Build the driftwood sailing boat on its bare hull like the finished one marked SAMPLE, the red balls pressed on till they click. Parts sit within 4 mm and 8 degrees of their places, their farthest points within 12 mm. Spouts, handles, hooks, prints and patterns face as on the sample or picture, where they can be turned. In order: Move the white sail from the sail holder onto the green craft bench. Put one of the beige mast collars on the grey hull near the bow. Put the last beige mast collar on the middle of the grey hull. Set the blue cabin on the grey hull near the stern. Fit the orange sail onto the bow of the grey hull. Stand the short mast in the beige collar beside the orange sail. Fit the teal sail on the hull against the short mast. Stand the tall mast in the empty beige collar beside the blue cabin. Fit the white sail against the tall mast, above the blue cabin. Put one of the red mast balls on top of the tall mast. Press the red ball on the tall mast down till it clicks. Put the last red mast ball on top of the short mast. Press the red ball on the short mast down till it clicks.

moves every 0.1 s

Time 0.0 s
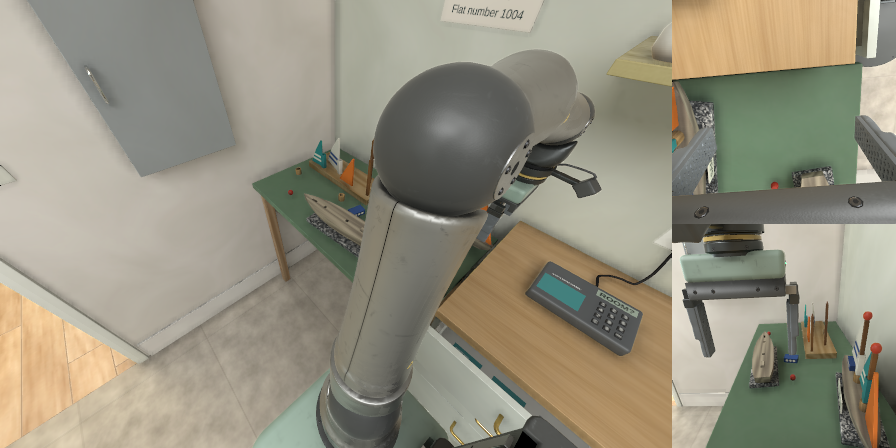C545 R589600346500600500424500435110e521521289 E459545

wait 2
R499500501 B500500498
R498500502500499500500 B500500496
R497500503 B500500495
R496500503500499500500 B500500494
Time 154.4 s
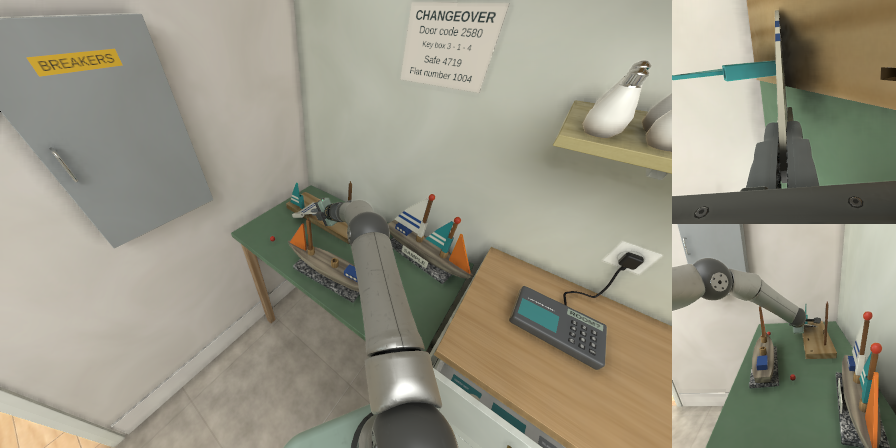C542 R477678472440549563538587468004e521603358 E481541

R499501501
R499501501
R498501502
hold
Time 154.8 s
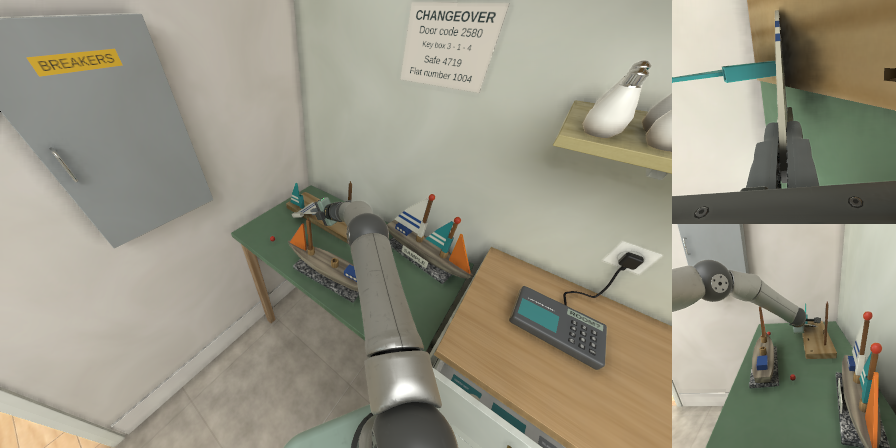C541 R477678473440549563538587468004e521604358 E481541

hold
R499500501
R499499501
R499498500
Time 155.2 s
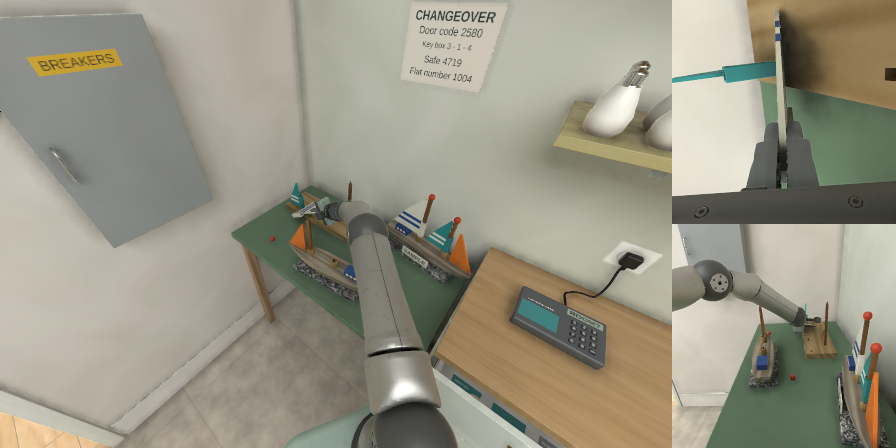C542 R477678473440550563538586468004e521604358 E481541

R500498500
R500497501
R500497501
R500497500
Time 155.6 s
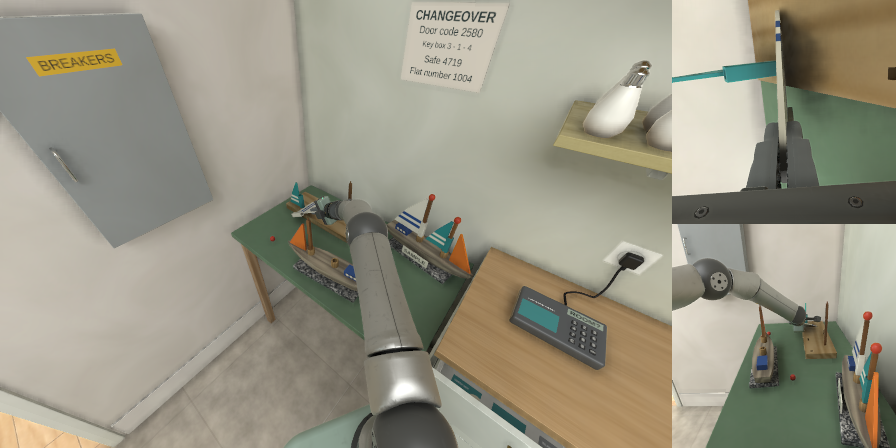C542 R477677473440550563539586467004e520603357 E481541

R500497500
hold
R500498501501500501500
hold
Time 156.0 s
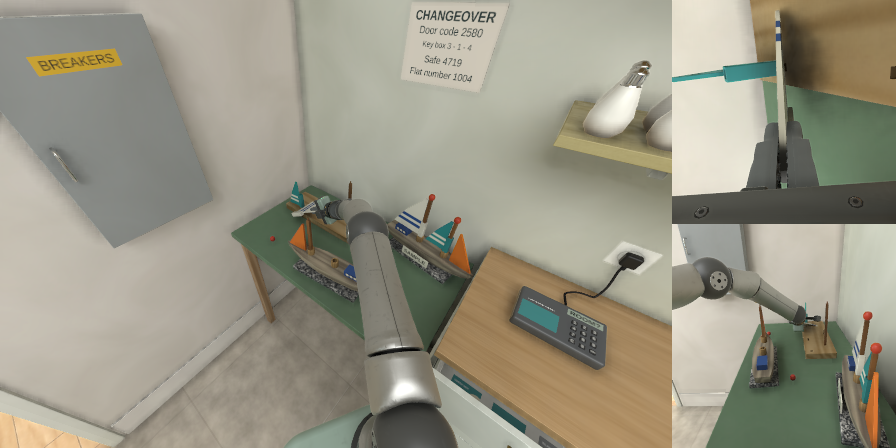C542 R477677473440550563538586467004e521603357 E481541

hold
R500499500
R499498500
R499497500
R500496500
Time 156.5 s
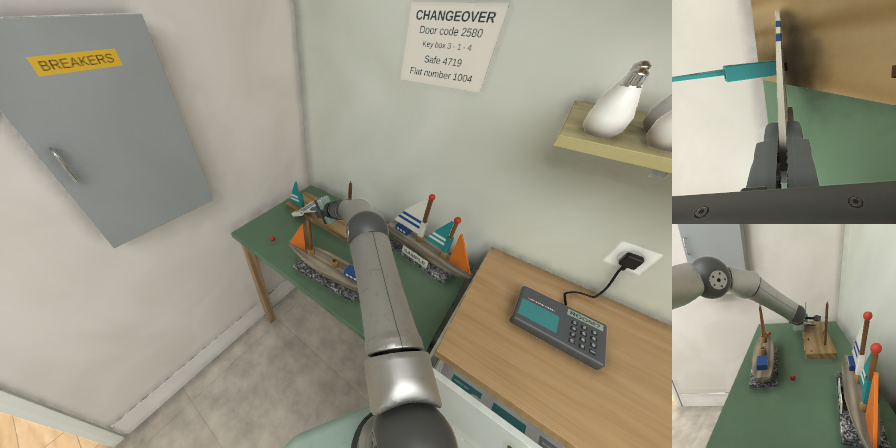C542 R477676472440550563538586467004e520602357 E481541

R500497501
R500497501
hold
hold
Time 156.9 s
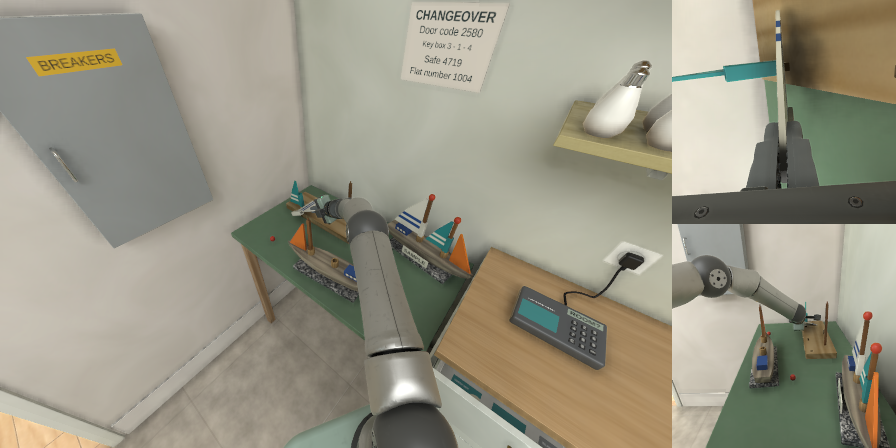C542 R477675472440550563538586467004e520601357 E481541

hold
hold
R500498500
R500497500
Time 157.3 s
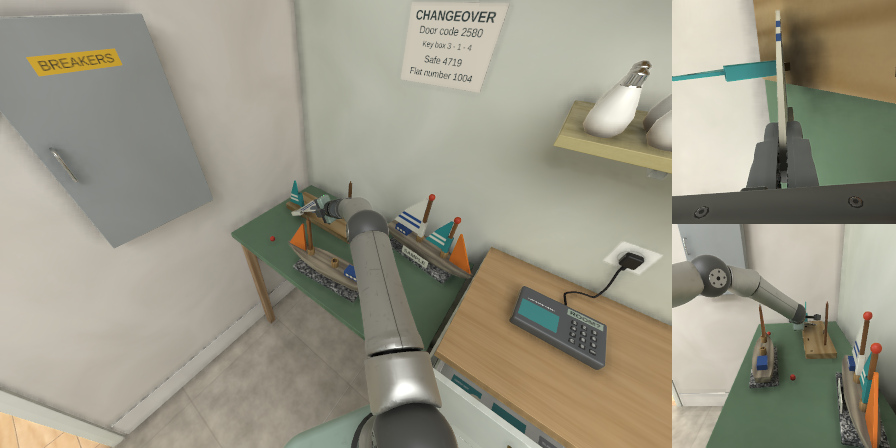C542 R477675472440550563538586467004e520601357 E481541

R500497501
hold
hold
hold
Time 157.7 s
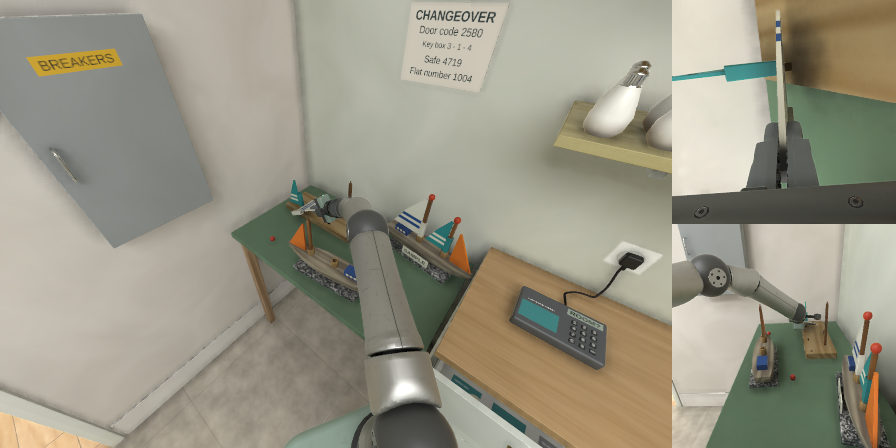C542 R477674473440550563538586467004e520601357 E481541

R500500500501500501500
R500501500502500502500
R501501500503500503500
R501502499504500504500
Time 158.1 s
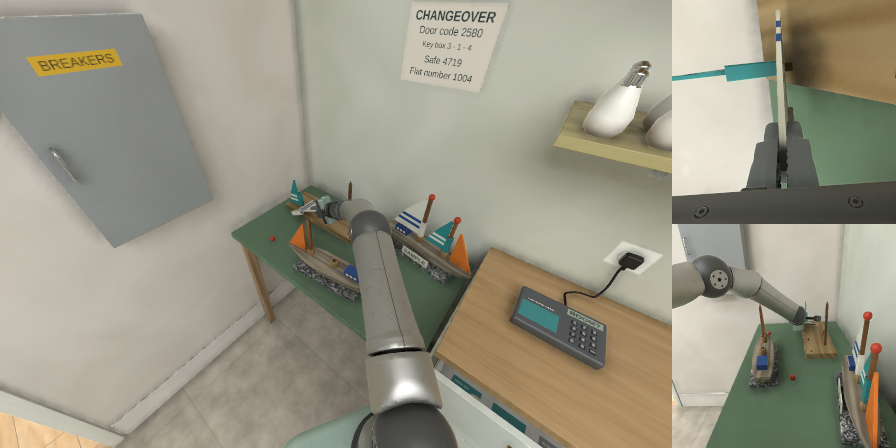C542 R477675472439547564536588469004e522601357 E481541

R501502499504500504500
R501502499503500504500
R501501500503500503500
R501500500503500503500
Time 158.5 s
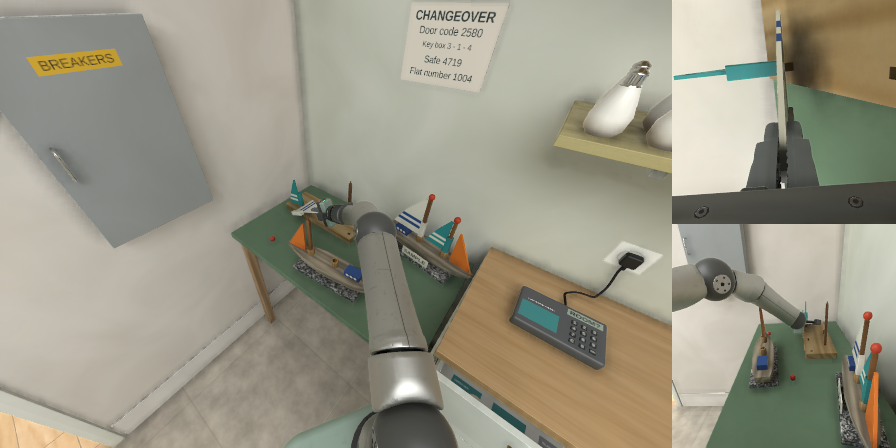C542 R478677472437542566532591472004e525603358 E481541

R500499500
hold
hold
R499497501500499499500
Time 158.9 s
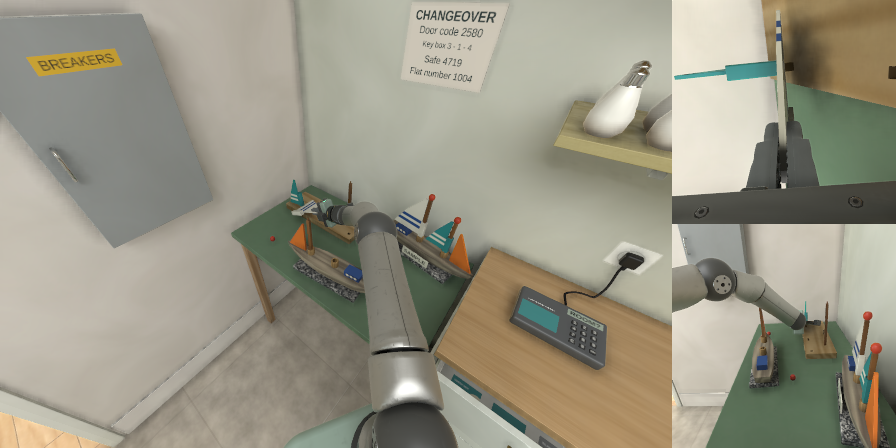C542 R478677472437542566532591472004e526603358 E481541

R498495502499499497500
R497494502498500496500
R497494502498500497500
R498494503498500497500
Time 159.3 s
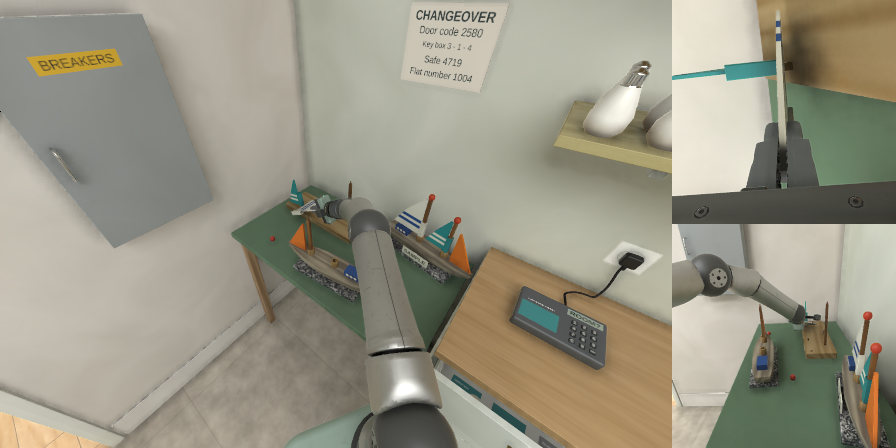C542 R477675472440549563537587468004e522601357 E481541

R498495503499500498500
hold
hold
R499498501501500501500
